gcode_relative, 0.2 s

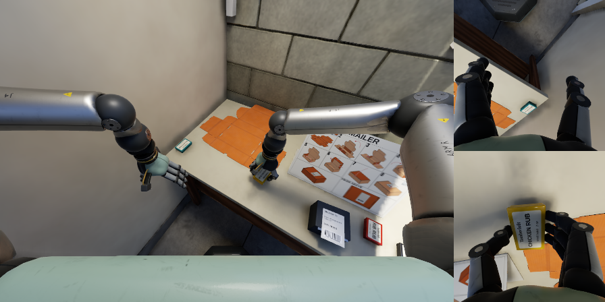R 487 -168 864, 0 0 -100, 66 75 0, 51, tips 0 -37 145, 23 32 147, 0 32 147, -23 33 147. L 394 233 982, -1 -1 -100, -2 100 -1, 126, tips 0 76 145, 23 -74 147, 0 -74 147, -23 -74 147. Base. Head 0 52. Camera 131 1 1494, 62 0 -79, 0 -100 0

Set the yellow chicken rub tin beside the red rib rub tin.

T1 G91 G1 X-7.7 Y-13.4 Z39.7 A0.1 B-0.1 C0.5 S36.3
T1 M100 (thumb) 0.0 -1.5 0.2
